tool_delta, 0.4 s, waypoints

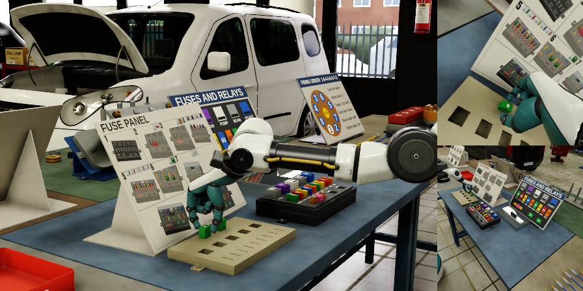R -25 409 1219, 0 100 0, -83 0 55, 14, tips 15 26 124, 15 67 125, 6 43 75, -10 40 66, -22 39 60. Base. Camera 457, 0 19 98, 100 -1 0

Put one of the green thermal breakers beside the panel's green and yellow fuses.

R500500505500500500493t500505500i500495500m500500500r500500500l500500500 B500500500
